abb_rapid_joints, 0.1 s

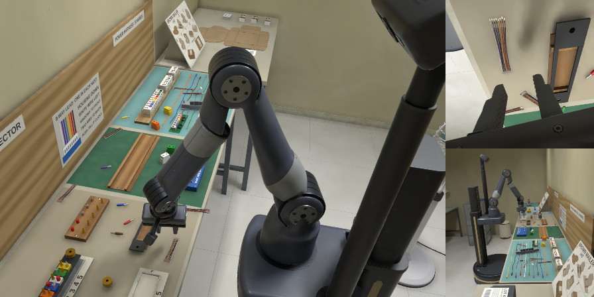R joints -13 35 114 -35 38 124, 392 -5 72, 5 -35 -93, 99 16 -1, 36. Torso joints 516. Base. Camera 175 737 922, 9 -80 -59, -98 -16 8
MoveAbsJ [-12.9,35.2,114.5,-35.4,37.8,123.6], vmax, fine, tool0;
g_MoveTo 36.0;
Set_torso [516.4];
Set_base [0.0,0.0,0.0];

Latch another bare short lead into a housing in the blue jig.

MoveAbsJ [-12.9,34.7,115.4,-35.7,36.5,124.1], vmax, fine, tool0;
Set_base [-0.1,0.2,0.0];
